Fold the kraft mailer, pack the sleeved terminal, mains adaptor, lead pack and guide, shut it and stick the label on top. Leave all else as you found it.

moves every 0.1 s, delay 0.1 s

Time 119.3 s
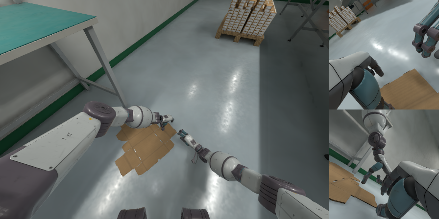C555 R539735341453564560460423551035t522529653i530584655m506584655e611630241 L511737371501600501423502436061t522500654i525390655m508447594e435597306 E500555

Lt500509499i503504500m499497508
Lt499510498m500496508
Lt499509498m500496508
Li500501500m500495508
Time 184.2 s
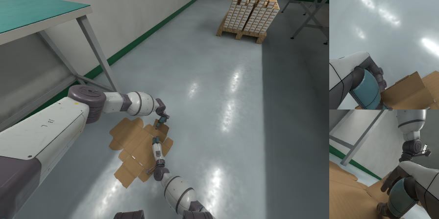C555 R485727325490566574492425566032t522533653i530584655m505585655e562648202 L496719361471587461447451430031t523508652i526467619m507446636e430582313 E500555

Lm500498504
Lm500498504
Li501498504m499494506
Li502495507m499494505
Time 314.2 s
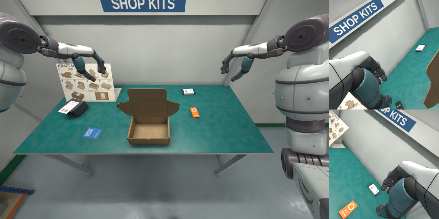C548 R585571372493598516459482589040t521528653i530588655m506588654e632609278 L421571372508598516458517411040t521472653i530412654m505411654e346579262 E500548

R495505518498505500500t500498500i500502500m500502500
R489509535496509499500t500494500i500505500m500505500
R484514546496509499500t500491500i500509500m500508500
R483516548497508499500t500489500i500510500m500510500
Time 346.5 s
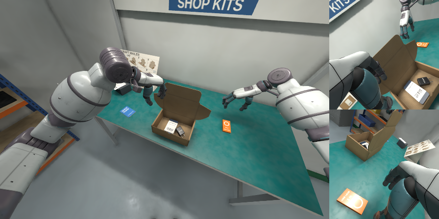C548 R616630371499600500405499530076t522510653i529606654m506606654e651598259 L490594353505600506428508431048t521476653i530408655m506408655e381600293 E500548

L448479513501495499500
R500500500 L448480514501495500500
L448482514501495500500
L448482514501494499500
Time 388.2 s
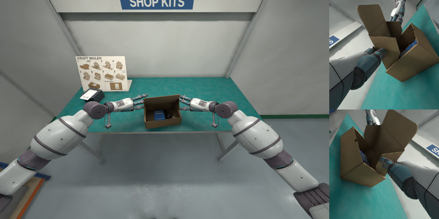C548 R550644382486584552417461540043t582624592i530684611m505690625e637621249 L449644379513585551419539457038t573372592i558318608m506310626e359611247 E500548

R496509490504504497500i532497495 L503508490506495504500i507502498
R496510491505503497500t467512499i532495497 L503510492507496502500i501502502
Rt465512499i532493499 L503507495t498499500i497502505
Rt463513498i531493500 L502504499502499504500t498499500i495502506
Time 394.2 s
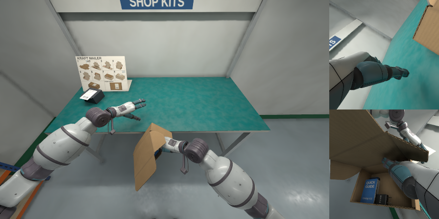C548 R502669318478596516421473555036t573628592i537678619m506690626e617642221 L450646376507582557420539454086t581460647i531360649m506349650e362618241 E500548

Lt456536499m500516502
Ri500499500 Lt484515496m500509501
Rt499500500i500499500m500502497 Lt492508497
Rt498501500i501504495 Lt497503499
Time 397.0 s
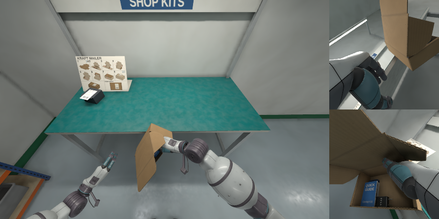C548 R502669319478596516421473554033t572628592i538674623m507687630e617642221 L420687308511537592440576477046t522475653i530409655m506409655e357606181 E500548

Rm498506489 L528543479507498497500
Rm498506489 L530543481507498496500e540540501
Ri500504495m498502494 L532542483507498496500
Ri500503497m499503493 L535540485505498498500
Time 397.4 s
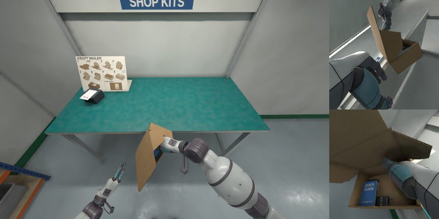C548 R502669319478596516421473555035t572628592i537676622m506690623e617642221 L432705299510526596445582484046t522475653i530409655m506409655e374624179 E500548

Ri500503496 L538537486502499499500
Ri500501498m500503496 L541530489501498500500
L545522493502496501500
Ri500499501m500502499 L550511499504492501500
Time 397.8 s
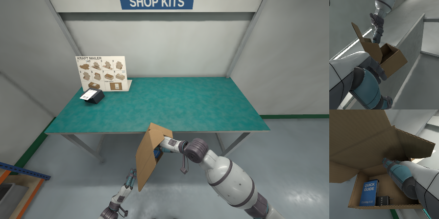C548 R502669319478596516421473555036t572628592i537678618m506691621e617642221 L451720294507520598446583487046t522475653i530409655m506409655e396640180 E500548

Rm500502499 L552501504507489502500e552522495
Rm500502499 L538496505505490502500e539515497
Rm500502499 L517498503502495501500e517506499
Rm500502499 L502500501
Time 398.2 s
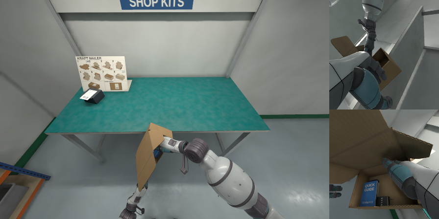C548 R502669319478596516421473555036t572628592i537677619m506690622e617642221 L465719295494513599446583486046t522475653i530409655m506409655e411646179 E500548

Rm499501500
hold
Rm499501500
Rm499501500 L499500500
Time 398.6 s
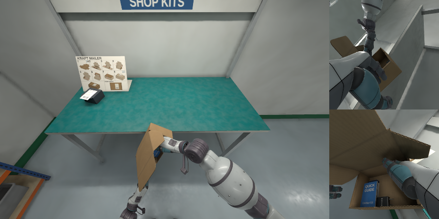C548 R502669319478596516421472555035t572628592i537677620m507690625e617642221 L466719295494513599446583486046t522475653i530409655m506409655e412646179 E500548

L499499499
Rm499502498
hold
Ri501501499
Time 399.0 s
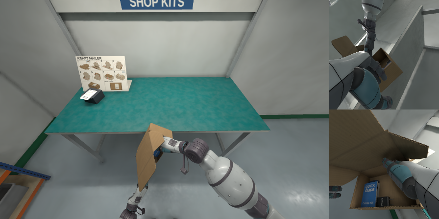C548 R502669319478596516421472554035t572628592i537677620m507689626e617642221 L466719295494513599446583486046t522475653i530409655m506409655e411646178 E500548

Rm499503496
hold
Ri501501498m498503496 Le493500506
Rm498502497 Le487499511
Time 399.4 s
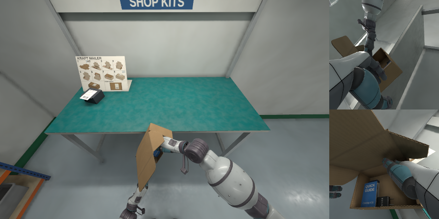C548 R502669319478596516421472555036t572628592i538677620m507690625e617642221 L466719295494513599446583486046t522475653i530409655m506409655e411646178 E500548

L500500500e486499513
L516498499498501495500e498502507
Ri500501500 L537495499496501488500e515506501
Ri500500501 L547483503497499488500
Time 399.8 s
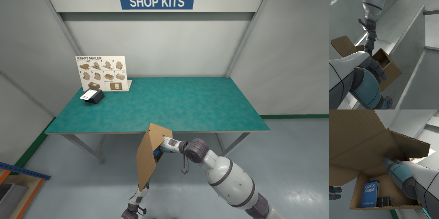C548 R502669319478596516421472555036t572628592i538677619m506690625e618642221 L470719294496515599450585485046t522475653i530409655m506409655e408646182 E500548

Ri500500499m499501499 L541469508500495495500
Ri500501498 L527459514499492501500
Ri500500499 L515457519496490503500
L503471524496491503500
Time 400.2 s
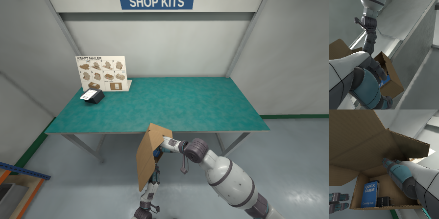C548 R502669319478596516421472555036t572628592i538677619m506690625e617642221 L484706299488518598457588479046t522475653i530409655m506409655e417647177 E500548

L497490526498493503500e518504497
Rm500501499 L493503528499495502500
L492506528499496502500
L494503521499497501500
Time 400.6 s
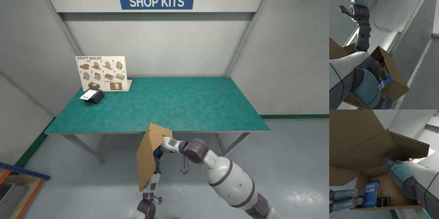C548 R502669319478596516421472555035t572628592i538677619m506690626e617642221 L482702311477521595456585471046t522475653i530409655m506409655e425649176 E500548

L497502508
hold
hold
Li500501500m500501500
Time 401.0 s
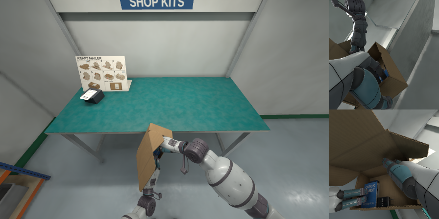C548 R502669319478596516421472555035t572628592i538677619m506690626e617642221 L482702314476522595457585470046t522475653i530409655m506409655e426650177 E500548

Lt500496500i500504500m500504500
Ri500500501 Li500505500m500505500
Lt500496500i500505500m500505500
Lt500497500i500505500m500505500
Rm500501499 Lt499497500i500505500m500505500
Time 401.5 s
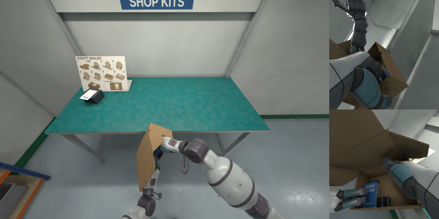C548 R502669319478596516421472555035t572628592i538677620m506690626e617642221 L482702313476522595457585470038t522472653i530413655m506414655e426650176 E500548

Ri500501499 Lt499497500i500505500m500505500
Lt500497500i500505500m500505500
Ri500501498m499501498 Lt500496500i500505500m500505500
Ri500502498m499502497 Li500505500m500505500
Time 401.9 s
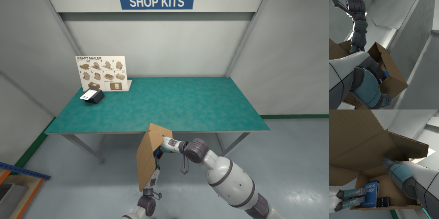C548 R502669319478596516421472555035t572628592i538677620m506690626e617642221 L482702313476522595457585470028t521468653i530420655m506420655e426650176 E500548

Rm499501498 Lt500496500i500505500m500505500
Ri500501499 Lt500496500i500505500m500505500
Ri500499501 Lt500496500i500506500m500505500
Ri500498501 Lt500496500i500506500m500505500
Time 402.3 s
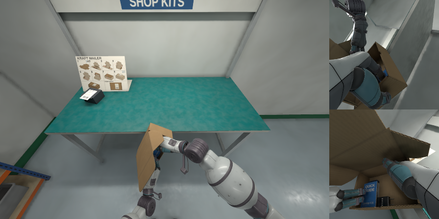C548 R502669319478596516421473555036t572628592i537678620m506690625e617642221 L482702313476522595457585470018t521464653i530426655m506426655e426650176 E500548

Ri500500499m499500500 Lt500496500i500506500m500505500
Lt500496501i500506500m500506500
Lt500496500i500501499
Lt500498499i500503499m500501499
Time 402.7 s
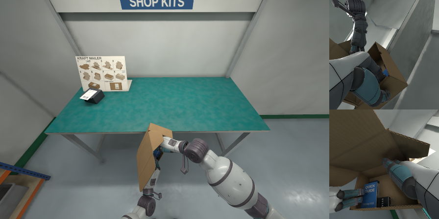C548 R502669319478596516421472555035t572628592i537677620m506689626e617642221 L482702313476522595457585470008t522460653i530432655m506432655e426650176 E500548

Lt501489496i499508496m500503497
Ri500500501 L500500500t502481494i499514495m501506496
Lt502477492i499516493m501508496
Ri501500500
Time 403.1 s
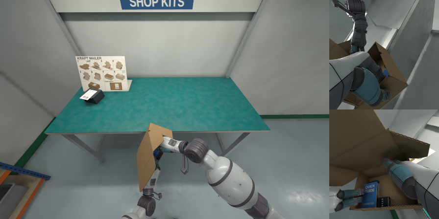C548 R502669319478596516421472555035t572628592i537677620m506689626e617642221 L482702313476522595457585470005t522458653i530433654m506433654e426650176 E500548

Ri501501498 Li499516493m500508496
Ri500501499 Li500516494
Li500516494
hold
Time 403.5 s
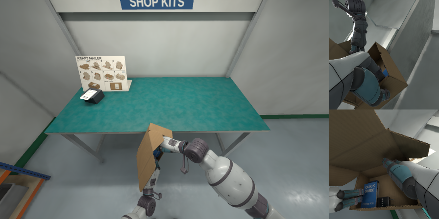C548 R502669319478596516421473555035t572628592i538677620m506689626e617642221 L482702313476522595457585470004t521458653i529434654m506433654e426650176 E500548

R500498500498501501500i500500499 L499497498498500501500
R499495500495501502500i500499500 L497493496496500502500
R499493501494501502500i500501498 L496491494494501502500
R499493501494502502500i500501499m499501500 L496490494494501502500
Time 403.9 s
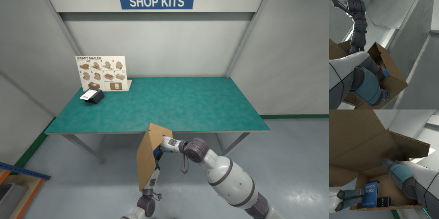C548 R502668318477596513421473556035t572628592i537676620m506689626e617642222 L481701313476524594456583467004t522458653i530434655m506433654e425649174 E500548

R499494501493502503500 L496490493494501502500
R499494501493501503500 L495490493494501502500
R498493501492502503500m500501499 L494487494493502503500
R497492502492503504500 L492484495492502504500
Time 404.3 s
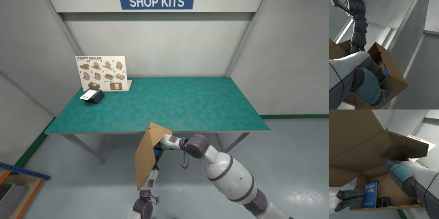C548 R501665318473596504424476560036t572628592i537677620m506690626e616642226 L479697309477533591452578460004t522458653i530434655m506434654e422643164 E500548

R497491503491503504500 L491482495492503505500
R497490503491503504500 L491482495492503505500
R497491503491503504500m500501499 L491481496492503504500
R497491502491503504500 L491482496492503504500
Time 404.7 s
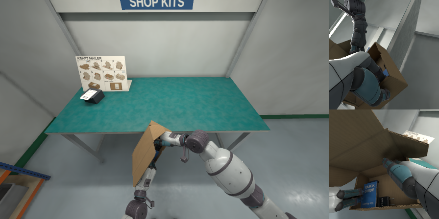C548 R500661319468595495427479565036t572628592i537677620m506691625e615643228 L476691308478542588446570454004t522458653i530434655m506434654e420639157 E500548

R498490504491504504500 L490481498492504505500
R497490505490505504500m501501498 L490480500491504505500
R497490507490505504500m501500499 L490479502491504504500
R497490507490504505500 L491479503491504504500
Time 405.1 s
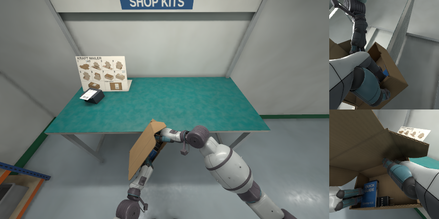C548 R498657320462591484432484572036t572628592i537677620m506691625e612644231 L472684307480551583439560448004t522458653i530434655m506434654e422635149 E500548

R498489507491504504500m500502497 L491478503491505504500
R497489507491505504500 L491479503490504504500e539500491
R497492504493504503500m500503496 L493485502493503503500t502477492m501507497e533501495
R499497502 L497493500497501502500e518501498
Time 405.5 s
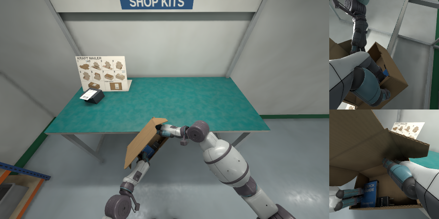C548 R497653322455585475438490578034t572628592i537677620m507687629e609645234 L468675307482562577432549445004t522458653i530434655m506434654e434633144 E500548

Le504500499
hold
hold
hold
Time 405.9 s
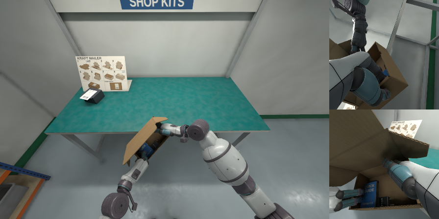C548 R497652323453584473440492579034t572628592i537677620m507687629e608646235 L467674307482563575431547445004t522458653i530434655m506434654e438634143 E500548

R500500499i501501499
hold
R500499499
hold
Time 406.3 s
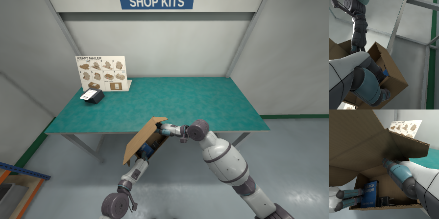C548 R497652322453584473440492579034t572628592i537677619m507687629e608646235 L467674307482563575431547445004t522458653i530434655m506434654e438634143 E500548

hold
R500496504496502502500 L497492505496503502500
R499492508492504503500 L494484509492505503500e514511513
R499490511491506503500 L492479512490506504500e506514519
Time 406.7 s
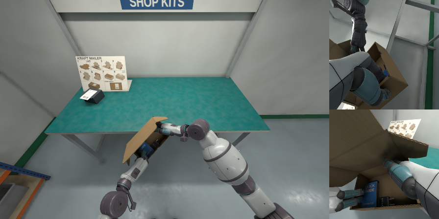C548 R496650324450581470442495581034t572628592i538677619m507687629e607646237 L466671309484567573428543445004t522458653i530434655m506434654e441636146 E500548

R499490511491506503500 L491480512490506504500e491516524
R498489510491506504500 L491479513490506504500e478517530
R498491510490506504500 L491480512490506503500e467516534
R500491511491507503500 L493481515491506503500e460515540
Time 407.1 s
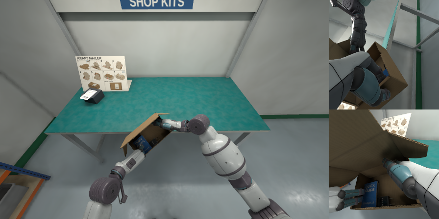C548 R496645328443574464450503586034t572628592i538678619m507687629e603647240 L463663314486576564421531447004t522458653i530434655m506434654e433642157 E500548

R501493512491507502500 L494484517491506503500
R501492512491507502500 L495485518491507503500
R502492512491506502500 L495485518491507502500
R502493512492506502500 L495485519491507502500
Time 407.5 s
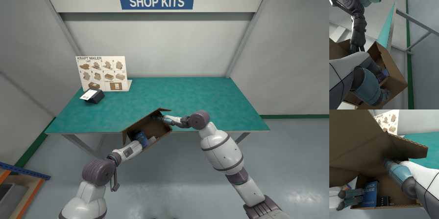C548 R496642332438568461458513590034t572628592i538678619m507687629e601647242 L461658319488582556416522451004t522458653i530434655m506434654e423647170 E500548

R501493513492507502500 L496486520490507502500
R503492515491508502500 L497487524490508502500e476508563
R506492517490509501500 L499489528489508502500
R508492519489509501500e491500511 L500489531489509502500
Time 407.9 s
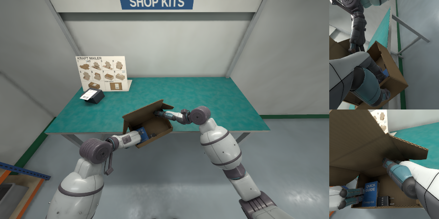C548 R497639338431560459467523591034t572628592i538678619m507687629e598648246 L460653328492588546410514458004t522458653i530434655m506434654e412650193 E500548

R508492519490509501500 L500490532489509501500
R508490518492509501500 L501493533490510501500
R511490516493510500500 L503496534492510501500e492494560
R512490516494510500500 L504497535494510500500e498493555
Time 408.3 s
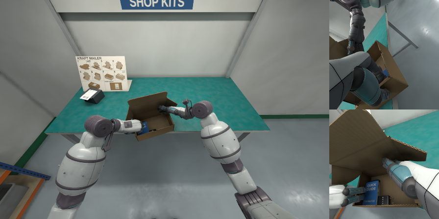C548 R500635345425554461478536591034t572628592i538678619m507687629e595647250 L460649340495594534405506469004t522458653i530435655m506433655e404650222 E500548

R512489515495509500500 L505498535494509500500e500492551
R513487514497509500500 L506499535497508500500e502492546
R514486512499509500500 L507499534499508500500e504492540
R514487510500508500500 L509499533500508500500e506492537
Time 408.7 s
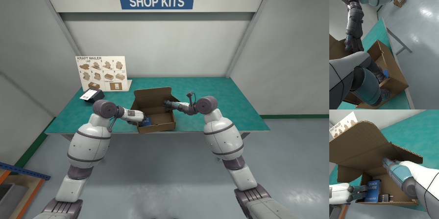C548 R505630352420551469491542591034t572628592i538678619m507687629e595646253 L463649354499596528402504481004t521458653i530435654m506433655e403646243 E500548

R514485510501508500500 L509499533500508500500e507491535
R513486510500507500500 L509500532500507500500e508491533
R512486510500506500500 L509499530501506500500e508491531
R512486511500506500500 L509499530501506500500e509491530
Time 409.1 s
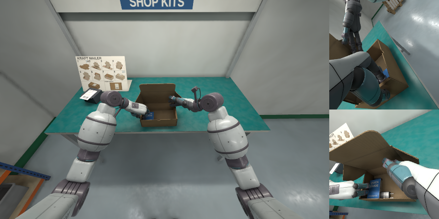C548 R511624356417551478501542591034t572628592i538678619m507687629e596646254 L467649368502596527400504493004t521458653i530435654m506433655e406643259 E500548

R512487510500506500500 L509499528501505500500e510490528
R508492506 L506499518500503500500
R503497502 Lt504476491i499513494
hold
